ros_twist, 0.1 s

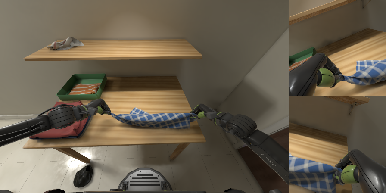R 412 -272 128, 20 40 -90, 98 -14 16, 0, tips 13 41 125, 20 53 126, 4 53 126, -12 47 121, -28 49 109. L 418 203 157, 17 -35 -92, -98 0 -18, 0, tips 15 -41 125, 17 -51 126, 4 -46 125, -13 -47 122, -27 -49 110. Base. Head 0 46. Camera 101 0 605, 70 0 -72, 0 -100 0

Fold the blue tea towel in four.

right_twist: {linear: {x: -0.061, y: 0.000, z: -0.073}, angular: {x: 0.01, y: 0.05, z: 0.00}}
right_gripper: {position: 0.000}
right_thumb: {thumb_x: 0.000, thumb_y: 0.000, thumb_z: 0.000}
right_index: {index_x: 0.000, index_y: 0.000, index_z: 0.000}
right_middle: {middle_x: 0.000, middle_y: 0.000, middle_z: 0.000}
right_ring: {ring_x: 0.000, ring_y: 0.000, ring_z: 0.000}
right_little: {little_x: 0.000, little_y: 0.000, little_z: 0.000}
left_twist: {linear: {x: -0.049, y: 0.005, z: -0.059}, angular: {x: 0.00, y: 0.00, z: 0.00}}
left_gripper: {position: 0.000}
left_thumb: {thumb_x: 0.000, thumb_y: 0.000, thumb_z: 0.000}
left_index: {index_x: 0.000, index_y: 0.000, index_z: 0.000}
left_middle: {middle_x: 0.000, middle_y: 0.000, middle_z: 0.000}
left_ring: {ring_x: 0.000, ring_y: 0.000, ring_z: 0.000}
left_little: {little_x: 0.000, little_y: 0.000, little_z: 0.000}
cmd_vel: {linear: {x: 0.000, y: 0.000}, angular: {z: 0.00}}
head: {pan: 0.00, tilt: 0.00}
